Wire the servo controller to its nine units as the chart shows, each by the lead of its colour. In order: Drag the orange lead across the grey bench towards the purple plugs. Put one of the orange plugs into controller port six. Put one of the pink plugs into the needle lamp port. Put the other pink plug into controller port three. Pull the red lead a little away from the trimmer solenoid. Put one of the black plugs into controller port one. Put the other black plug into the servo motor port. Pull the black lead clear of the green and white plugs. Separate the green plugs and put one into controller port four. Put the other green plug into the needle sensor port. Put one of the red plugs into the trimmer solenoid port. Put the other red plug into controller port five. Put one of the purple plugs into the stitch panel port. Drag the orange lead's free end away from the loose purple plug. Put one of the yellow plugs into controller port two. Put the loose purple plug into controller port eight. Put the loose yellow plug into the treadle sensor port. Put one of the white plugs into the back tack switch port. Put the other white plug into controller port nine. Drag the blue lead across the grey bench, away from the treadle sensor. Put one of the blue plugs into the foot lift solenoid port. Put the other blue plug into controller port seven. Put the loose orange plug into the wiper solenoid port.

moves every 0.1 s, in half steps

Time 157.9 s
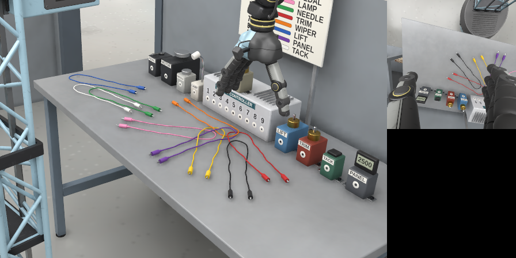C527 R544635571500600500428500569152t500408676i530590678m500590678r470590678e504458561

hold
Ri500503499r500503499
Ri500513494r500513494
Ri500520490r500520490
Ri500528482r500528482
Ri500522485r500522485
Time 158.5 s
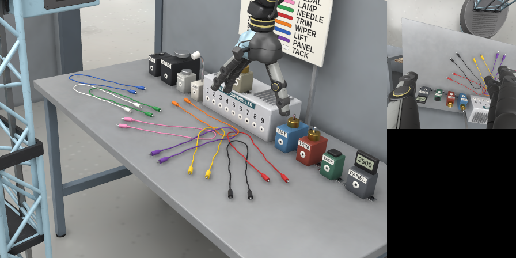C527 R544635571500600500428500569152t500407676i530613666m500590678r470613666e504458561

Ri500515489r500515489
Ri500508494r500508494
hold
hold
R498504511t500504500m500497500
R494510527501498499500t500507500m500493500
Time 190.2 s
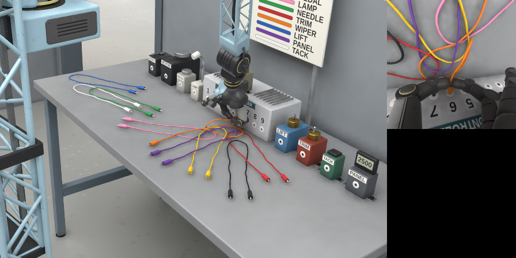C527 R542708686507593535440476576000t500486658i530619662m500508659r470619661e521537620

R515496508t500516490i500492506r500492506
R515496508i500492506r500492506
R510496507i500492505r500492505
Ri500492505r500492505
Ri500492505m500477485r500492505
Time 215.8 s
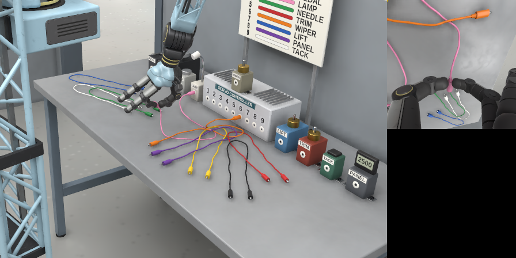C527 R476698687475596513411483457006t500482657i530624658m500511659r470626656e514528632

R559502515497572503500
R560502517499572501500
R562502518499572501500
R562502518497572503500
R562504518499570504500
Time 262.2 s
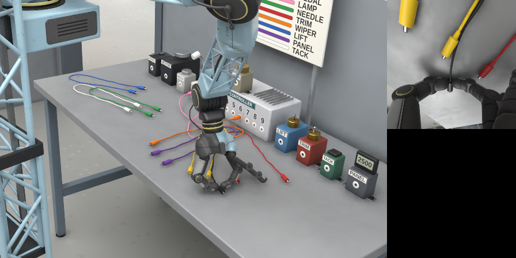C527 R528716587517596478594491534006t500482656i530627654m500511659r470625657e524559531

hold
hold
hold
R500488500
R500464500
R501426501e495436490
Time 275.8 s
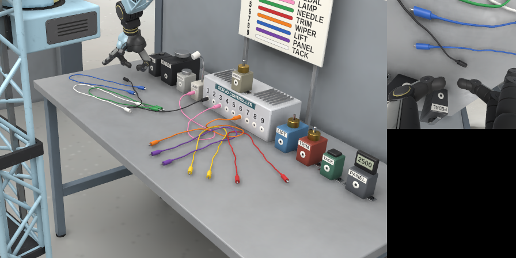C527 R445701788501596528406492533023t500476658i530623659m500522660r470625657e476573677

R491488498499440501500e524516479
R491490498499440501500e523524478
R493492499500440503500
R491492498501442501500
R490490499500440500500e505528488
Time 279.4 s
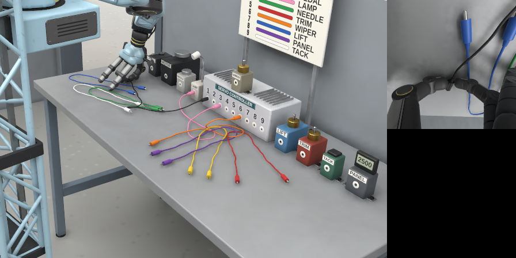C527 R439715787475596511437492423011t500481657i530622659m500516660r470625657e465599676

Rt500501500i500502498m500496498r500499501
Rt500507497i500499501m500487493r500496503
R498504496t500512493i500496504m500478486r500493506
Rt500514492i500492506m500476485r500493506
Rt500515492i500491507r500492506
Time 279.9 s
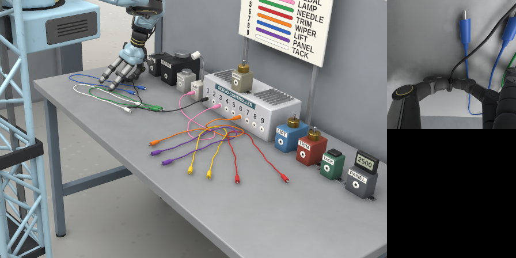C527 R439716787474596511437492423006t500482657i530620661m500511658r470619661e465599676

Rr500492506
R500504500i500492506m500478486r500492506
Rt500515492r500492505
Ri500505496m500477486r500505496
Ri500508493r500512491
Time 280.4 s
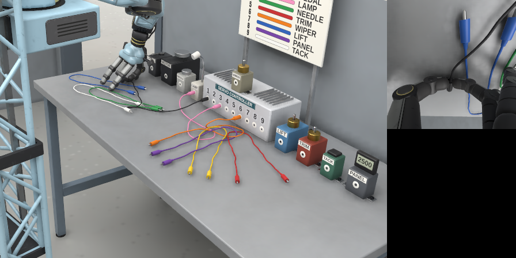C527 R439715787474596510437491423006t500483657i530618663m500512659r470609669e464599676

Ri500508493r500514490
Rr500511490
hold
Ri500501499r500505495
Rr500505495
hold
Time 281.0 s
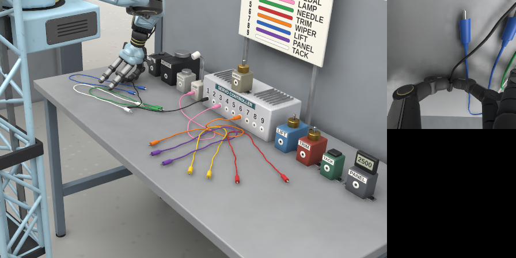C527 R439715787474596511437492423006t500483657i530626656m500512659r470623659e465599676

hold
hold
R497486497
R494466495500502500500
R504442493499518501500
R516432488497538503500
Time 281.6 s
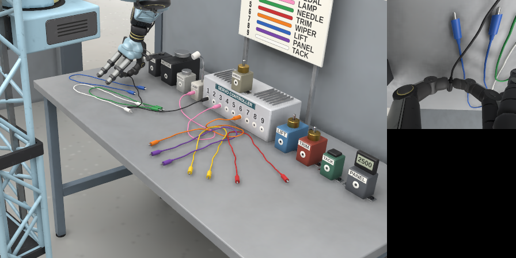C527 R439707786475596513430492429006t500483657i530626656m500512659r470623659e471594675

R526446483495556506500e564430477
R529468480496568507500e549408490
R530484481496574507500e525392509
R533490481498574509500e504386520
R533494481499570510500e484390526
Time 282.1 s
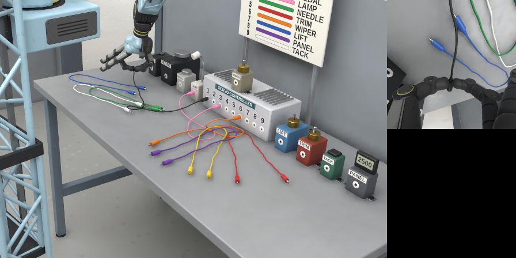C527 R446701782481595524403484484006t500483657i530626656m500511659r470623659e481569674

R533494481499568510500e479408524
R533496481499568507500
R532498483500568506500
R530500484502566507500
R530504484502568507500
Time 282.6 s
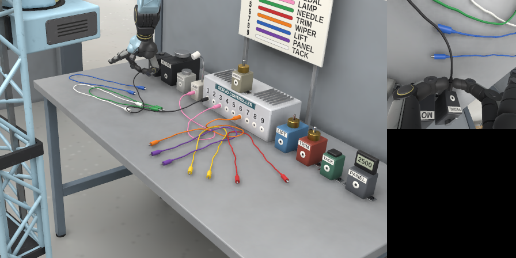C527 R455701777491594534413476543006t500483657i530626656m500511659r470623659e472548680

R536506487503566505500
R541512499504558504500
R544522508503546503500
R539526514501526501500
R526522513
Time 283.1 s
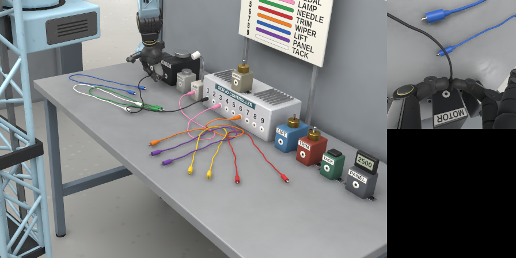C527 R466706778502593538438472573006t500483657i530626656m500511659r470622659e459545687

R512512508500500497500
hold
hold
hold
R513508504497496497500
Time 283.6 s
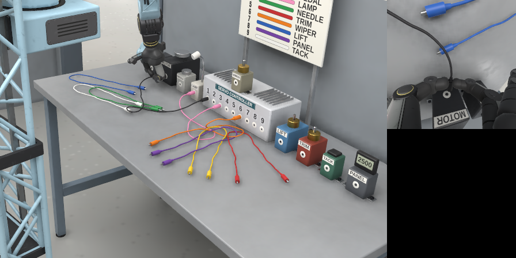C527 R466707779503593537437473573006t500483657i530626656m500511659r470622659e459547688

R523514510493494496500
R525512511
R518504510
R509498505
R503500503
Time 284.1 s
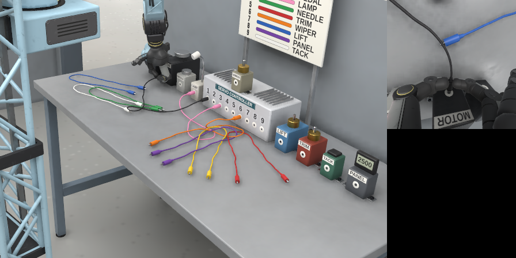C527 R471709781504594535435476572006t500483657i530626656m500511659r470622659e463553686

hold
hold
hold
R503500503
R505500507
R506502505
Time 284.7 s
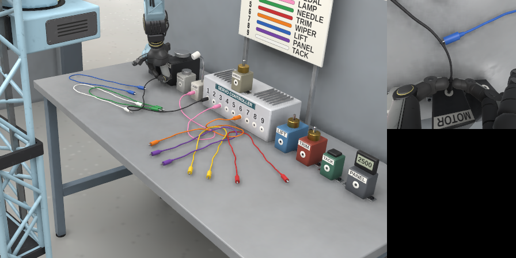C527 R472709782504594535435476572006t500483657i530626656m500511659r470622659e464554686

R504500504
R507500504
R509500508
R510500509
R513498509
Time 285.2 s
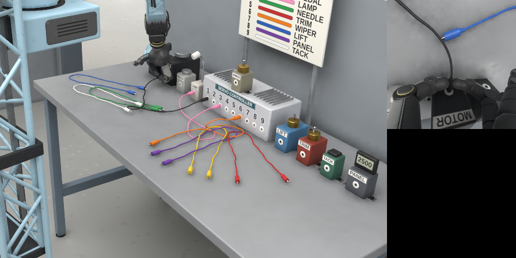C527 R473710783504594534435476572005t500483657i530626656m500511659r470622659e465556685

R515498511500498500500
R516498512
hold
hold
Rm500485492r500505495
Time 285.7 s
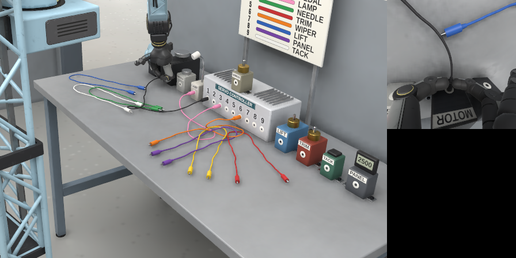C527 R474710784503594534434476572005t500483657i530626656m500511659r470623659e466557684

hold
Rt500511494m500489494r500502498
R504498504t500503498m500495498r500501499
R501500501t500499500m500499500r500500501
R500500500t500499500m500499500
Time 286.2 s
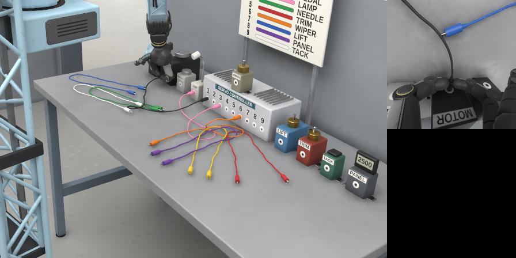C527 R474709784504594535434476571008t500482657i530626656m500513660r470622659e466557685

R497498497t500499500m500499500
R494486495t500499500m500500499
R487466488t500497500m500502499
R469440478
R453426463t500498500m500503500r500502498
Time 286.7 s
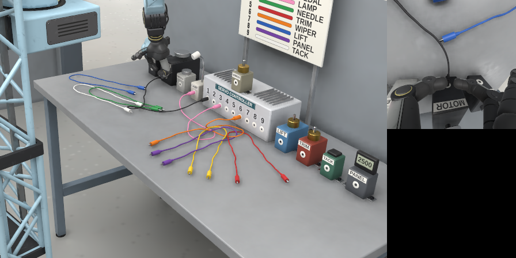C527 R470701780503594535435476572012t500479658i530626656m500515659r470622660e464547685

R447438433497506497500t500501500i500499501m500503501
R450460406496512496500t500501500r500503497
R457480392494518495500
R470492387491522495500i500499501r500504496
R478500384490522493500
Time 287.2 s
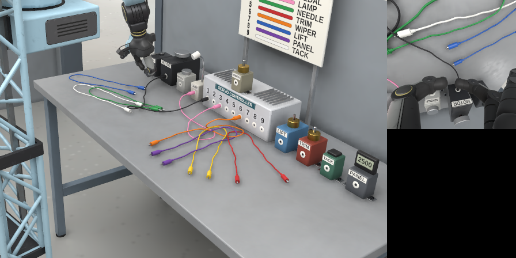C527 R459693755511595531444480581014t500480658i530625656m500517660r470621660e438522691

R481504381490524493500r500505496
R479510379488524492500r500503497
R481514381488524492500r500504496
R484522395490520493500r500501499
R487530416493516496500
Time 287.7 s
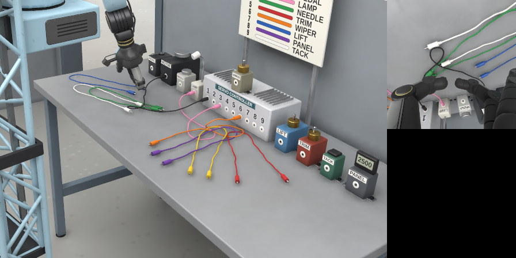C527 R455696725520596520460489591014t500480658i530625657m500517660r470625657e412519694

R492536449494510497500
R496534480
R500522494
R501508499
hold
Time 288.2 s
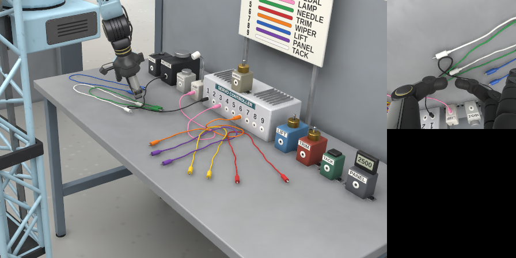C527 R454702721522596518463491593014t500480658i530625657m500517660r470625657e407525696

hold
R494508500500488500500t500499500m500501500
R489518498503476500500
R483530495506464503500
R481536497506456503500
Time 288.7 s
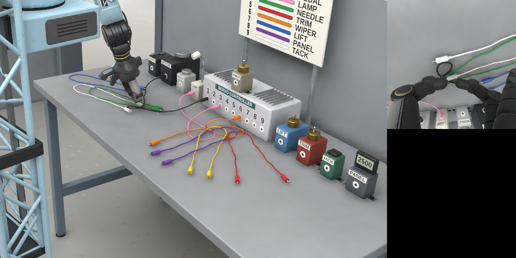C527 R451706721517596524446489583016t500479658i530625657m500518660r470625657e406529697

R484544497504462504500
R489548498503474503500
R493538499501488501500
R497526500
hold
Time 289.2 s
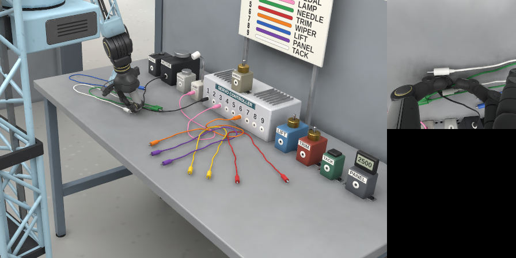C527 R449716720511596527433487573015t500480657i530625657m500518660r470625657e406539698

R501504499
hold
Rt500499502
Rt500501501m500498500
R500504500t500504501m500495500
Rt500504501
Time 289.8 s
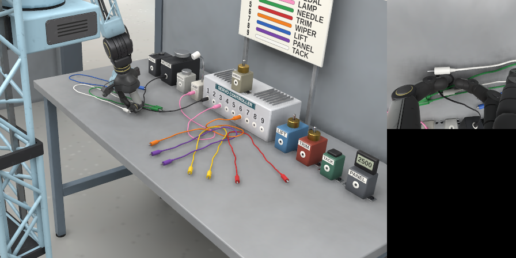C527 R449716720512596527433487574011t500482657i530625657m500516660r470625657e406539698

Rm500495500
R499502501t500503501m500495500
R499500501t500503501m500495500
Rt500503501m500495500
Rt500504501m500495500
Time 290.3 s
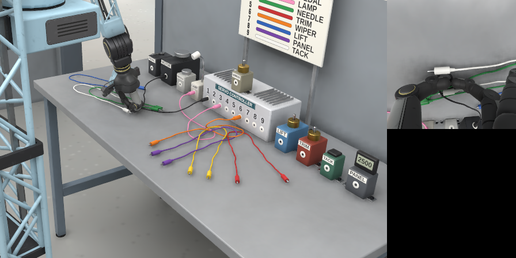C527 R449716720511596527433487574001t500486658i530625657m500509661r470625657e406539698

Rt500504500m500495499
Rt500504500m500494499
Rt500505500m500494499
Rt500501499m500496498r500499501
R499496501t500504497i500497503m500493495r500495504
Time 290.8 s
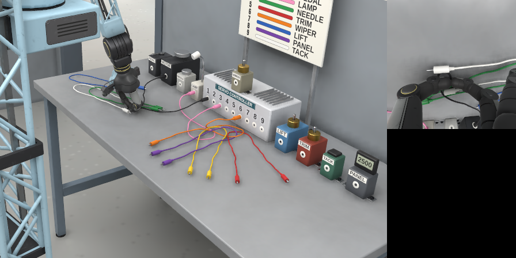C527 R449715720511596527433487574000t500487659i530625657m500508662r470624657e406539698

R500486503t500506496i500492507m500490493r500493506
R506470503500500500500t500506497i500491508m500491495r500493506
R514450502499500499500t500504498i500491507m500494496r500492506
R523438502497500497500t500503498i500494505m500494497r500492506
R531434504496500496500i500497502r500493505
